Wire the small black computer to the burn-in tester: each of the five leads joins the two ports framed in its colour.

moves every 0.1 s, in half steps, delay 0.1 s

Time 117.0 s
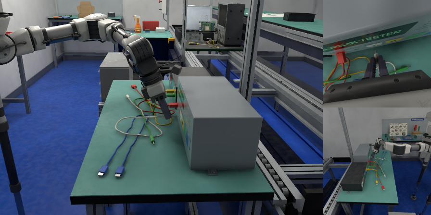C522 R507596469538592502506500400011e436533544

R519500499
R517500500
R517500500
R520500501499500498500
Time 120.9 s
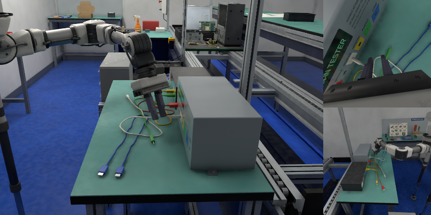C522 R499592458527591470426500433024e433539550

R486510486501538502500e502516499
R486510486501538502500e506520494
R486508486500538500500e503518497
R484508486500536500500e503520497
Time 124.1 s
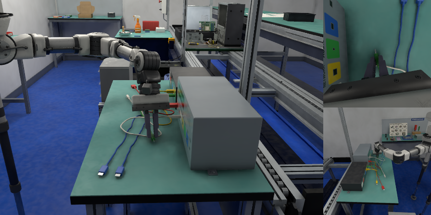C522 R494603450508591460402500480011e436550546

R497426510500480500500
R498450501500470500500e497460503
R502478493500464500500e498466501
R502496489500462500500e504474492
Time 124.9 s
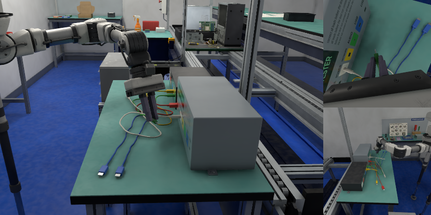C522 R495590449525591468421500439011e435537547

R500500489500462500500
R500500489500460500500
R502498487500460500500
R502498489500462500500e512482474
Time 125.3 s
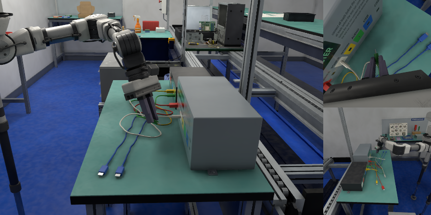C522 R495590447532592476441500419011e437533543

R500498489500462500500e511478472
R500500489500462500500e512482470
R500498489500462500500e514486467
R500498489500460500500e514488467
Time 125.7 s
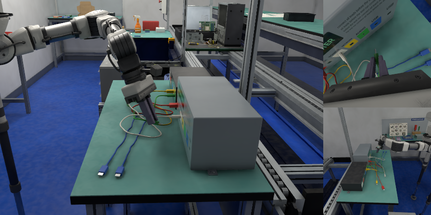C522 R495590445537592485462500407011e440529537

R501500491500460500500e513486465
R505506492500462500500
R515512495500466500500
R533524497500472500500
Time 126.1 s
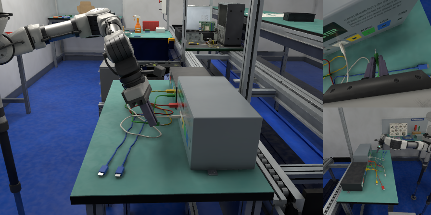C522 R496590442540592497493500400011e442527530

R547532500500480500500
R549524501500488500500
R542510504
R526500501e502498493
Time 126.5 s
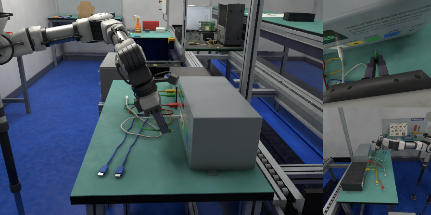C522 R504595443539592503506500400011e446531524

hold
hold
hold
R509500501
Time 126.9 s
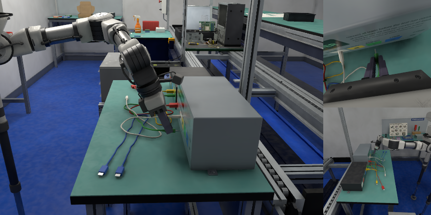C522 R507596443540592503506500400011e446531522

R517500500
R519500499
R519498499497500499500
R519498499
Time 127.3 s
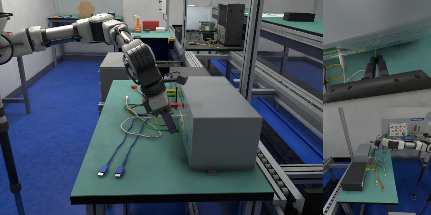C522 R510596443540592503506500400011e446532521

R520500501499500498500
R524502502501500497500
R529502502501500496500
R524502502
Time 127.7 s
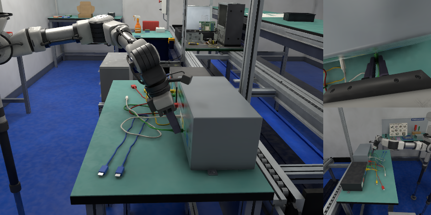C522 R513595443539592502506500400011e447533520

hold
hold
hold
R518500502
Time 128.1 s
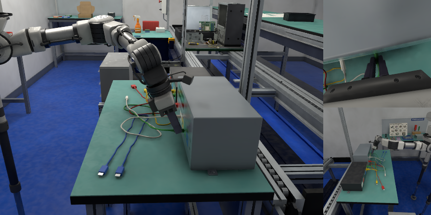C522 R514596443539592502506500400011e447533520

R511500502
R503500501
R496500501e498492505
hold
hold
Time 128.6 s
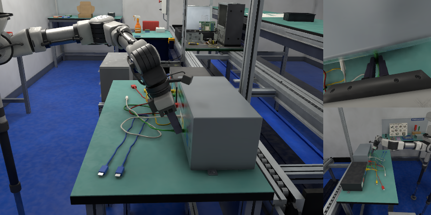C522 R514596443541591502506500400011e447532521

R496500501500500500513
hold
hold
hold
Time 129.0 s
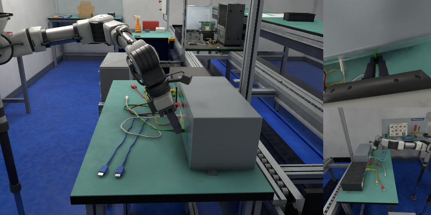C522 R514596443542591501505499400013e447532521

R497496499
R487478500
R476458504500496500500
R469456532500486500500e485470529
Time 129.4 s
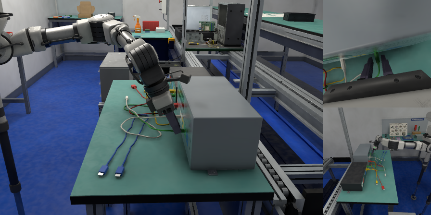C522 R512594443541591502506499400024e446531522

R470468564501476502503e478468544
R474484586501470502500e473474554
R478496597501466502500e472484557
R481502600500462500500e470490558
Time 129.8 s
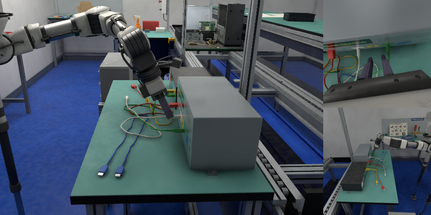C522 R506587454540591508520499402027e442525530

R481504600500462500500e469492556
R481504600501462502500e467494555
R481502600501462502500e466496553
R479502601501464502500e463494552
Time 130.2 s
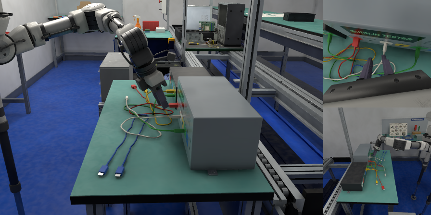C522 R502587473537591517543499410027e435523542

R479502601500464500500e461492550
R479502601500462500500e459492547
R480502599501462502500e460492542
R480502599501464502500
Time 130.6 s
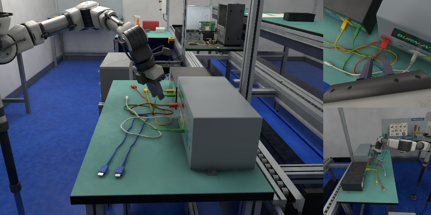C522 R497588497530591527568499427027e427522553

R479502599500464500500
R479502599500462500500e459498538
R479502599500462500500e459496534
R479502599501462502500e460496531
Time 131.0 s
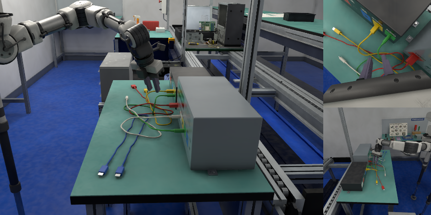C522 R493588518521592534585500448027e418522562

R478502597501464502500e462500529
R480506597500464500500e460502530
R478512597500464500500e463506526
R477522596500464500500e466512525
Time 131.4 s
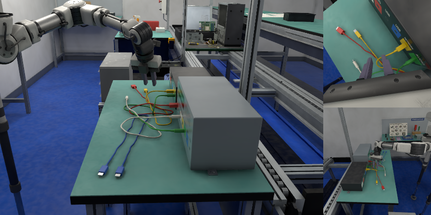C522 R488589538511592538596500472027e409522568

R479530588500466500500e470518524
R481530571500472500500e477518519
R486526550500480500500e487514511
R492514526500490500500
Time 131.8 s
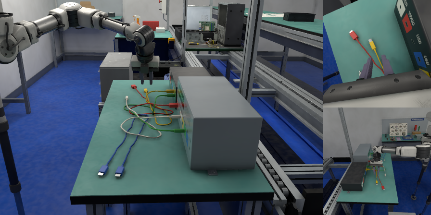C522 R483594556501592539600500496027e403525573

R499504509
hold
hold
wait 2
R498512513500492500500
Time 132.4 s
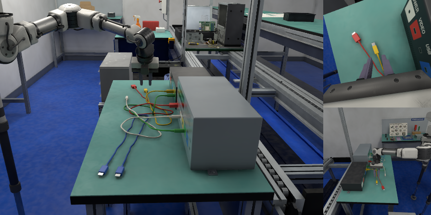C522 R483596560500592539600500500027e402526574

R498526529500486500500
R498536535500484500500
R498536530500486500500
R499534522
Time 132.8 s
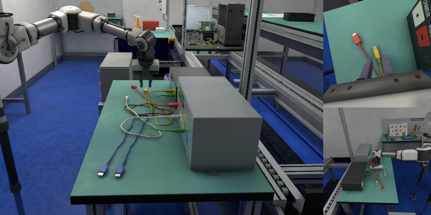C522 R482600564497592539600500507027e402529574

R498530511e503512501
R500518506
R501506502
hold
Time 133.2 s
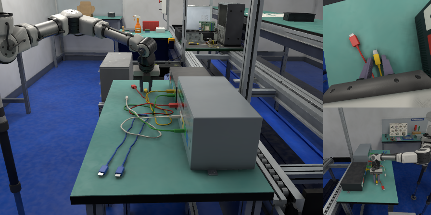C522 R482606567495592539599501512027e402532575

R500500500500500500474
hold
hold
hold
hold
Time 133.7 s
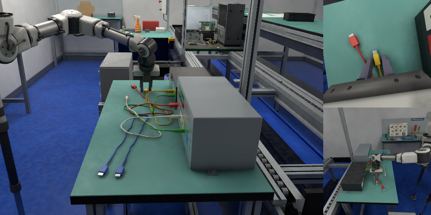C522 R482607568495592539599501512020e402532575

hold
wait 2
R500474494
R500446483
R502430465500506500500e501460491
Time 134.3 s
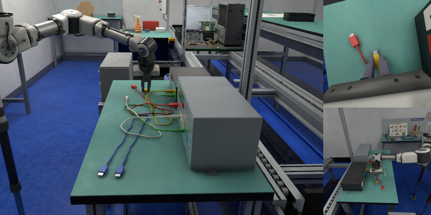C522 R482605567495592539599501512014e402531575

R501430449500514500500e504458488
R500446430500524500500e506464487
R497468416501532502500e509476488
R496486408501536502500e515488488
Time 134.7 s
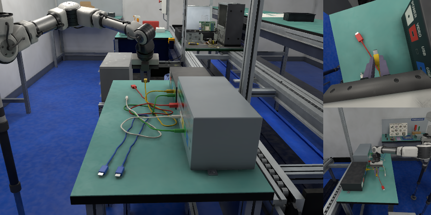C522 R482591557499592539600500502014e403523573

R498492407500538500500e517492488
R501496408498538501500e521494486
R501498408498538501500e525496482
R503498408500538500500e529494479
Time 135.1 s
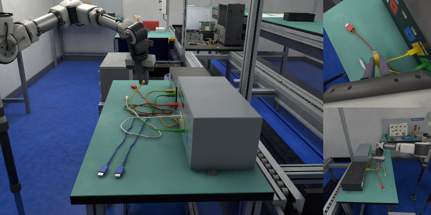C522 R482589540508592539598500478014e406521570

R504498407500538500500e532498478
R507498408500538500500e535500474
R510500409498536501500e537502472
R509500407498536501500e538502469
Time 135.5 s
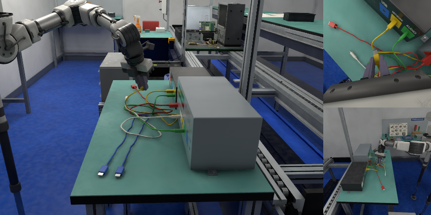C522 R483588521518592535588501452014e413520565

R511498407500538500500e541504466
R511500407499538498500e540504464
R513502406497538499500e539504462
R515502407498538501500
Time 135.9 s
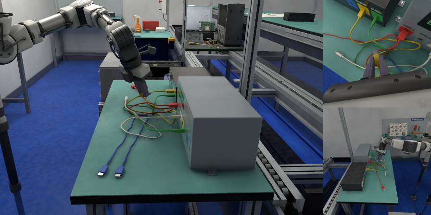C522 R485588499528592528569500428014e422521558

R515500407500538500500
R517502407500538500500e541508453
R520502408500538500500e539506450
R522502407500538500500e537508450
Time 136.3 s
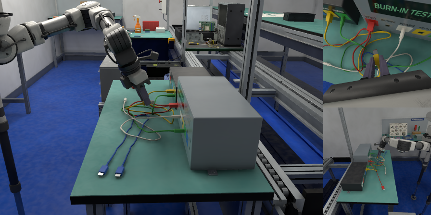C522 R489589479535592519547500412014e430522549

R524504408497536499500e535514451
R526512420497536499500e530518455
R532520435500534500500e525520463
R541526462500528500500
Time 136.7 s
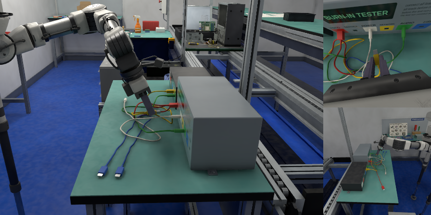C522 R494590460538592508521500402014e438525538

R550530486500520500500
R549522499
R541508502499504498500
R524500502
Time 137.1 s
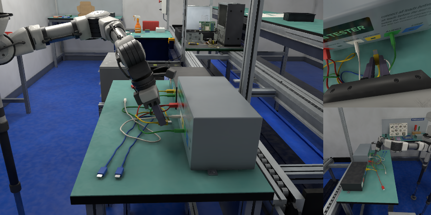C522 R503595456539592503506500400014e441530534

hold
hold
hold
R508500499
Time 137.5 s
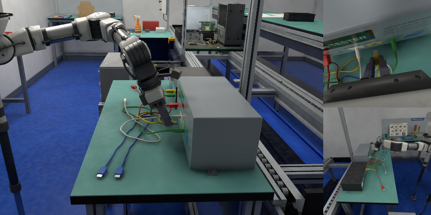C522 R506595456540592502506500400014e442531534

R517500500
R521500499498498501500e504500492
R519500499e504498492
R520500501500500500500e504500492
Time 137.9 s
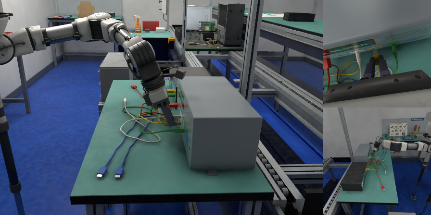C522 R510595456539592502506499400014e442531533

R522500501e504502492
R526498501501500496500
R526500501
R522500503
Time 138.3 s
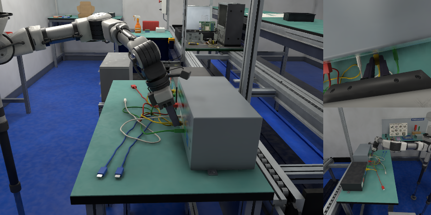C522 R513596456539592502506500400014e443532531

hold
hold
R504500501
R498500501
hold
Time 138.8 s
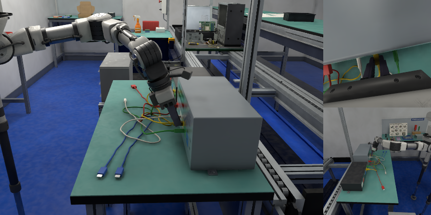C522 R514596456540592502506500400014e443532531

hold
R498500501500500500512
hold
hold
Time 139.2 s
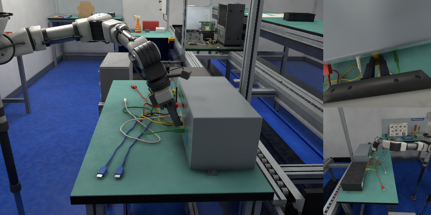C522 R514596456541591502505500400014e443532531

hold
hold
hold
R497496499
R487476498
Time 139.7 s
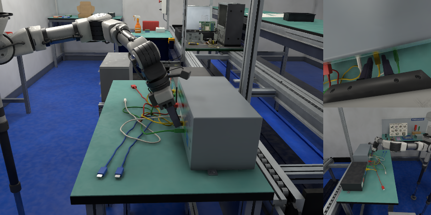C522 R513596456541591502506500400026e443532531

R473456497500502500503
R467454484500514500500e489470510
R466468472500526500500
R471486466500534500500
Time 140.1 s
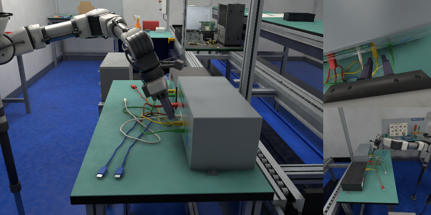C522 R508588454541591499499499400026e441528533

R474498465500538500500
R476502464500540500500
R477502461500540500500e502506499
R477502461500538500500
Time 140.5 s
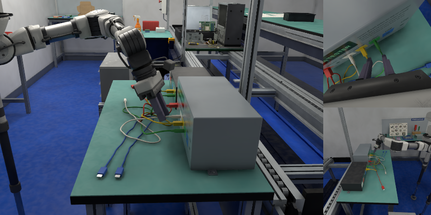C522 R503587446539591488472500404029e441529534

R476504462500538500500
R474504463501538502500
R476502464501540502500
R476502464500540500500e504510494
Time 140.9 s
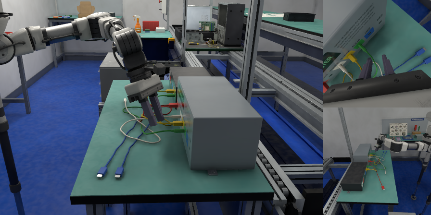C522 R498587438534591478446500416029e441531534

R476502464500538500500e504508494
R474500465500538500500e505510492
R474502465500538500500e507514489
R474502465500538500500e508516487
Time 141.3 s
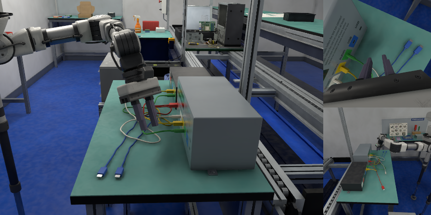C522 R492588431527591469425500434029e443533532

R474502463500538500500e509518484
R474502465500540500500e508516487
R474502465498540501500e508514482
R474502465498538501500
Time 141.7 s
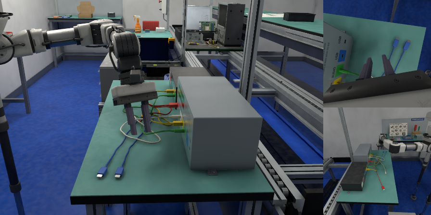C522 R487588423517591463409500458029e444536529

R474506465500538500500
R473510467500538500500
R471518468501538502500
R471524468501538502500
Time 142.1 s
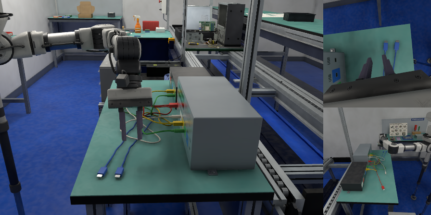C522 R481590416506591459401500485029e446540525

R471528468500536500500
R478526474500530500500e507518478
R483520483500522500500e505506483
R490510491500512500500e503502490
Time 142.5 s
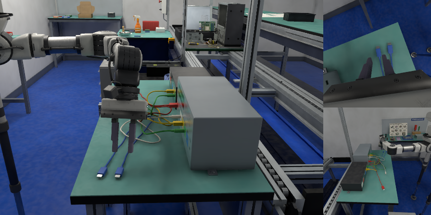C522 R476595410495591459400499509029e448545519

R497504497e501502496
Re500502500
hold
R500502500
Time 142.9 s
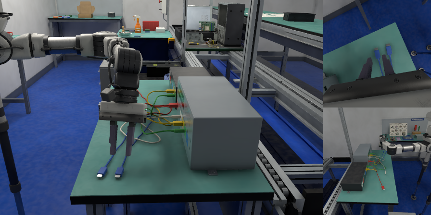C522 R475596409494591459401499513029e449546518

R501516496500498500500
R500530489500496500500
R500536487500494500500
R498536488
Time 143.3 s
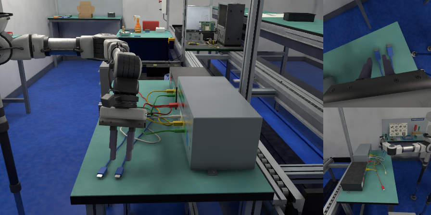C522 R475600407495591459401499511029e449548517

R497532491
R499526492
R501514496
hold
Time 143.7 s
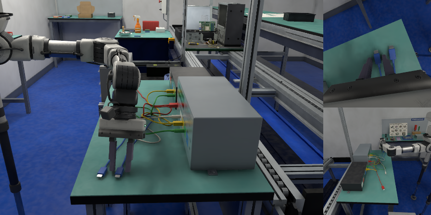C522 R475606406495591459400499510029e449551515

hold
R500500500500500500471
hold
hold
hold
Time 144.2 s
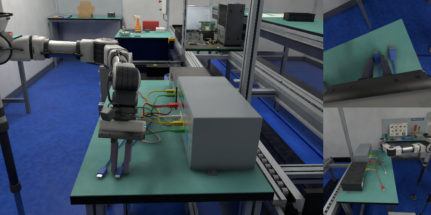C522 R475607405495591459400499510017e449552515

hold
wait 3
R501474508e499482509
R504444516500498500500e502466516
R506426523500490500500e497456522
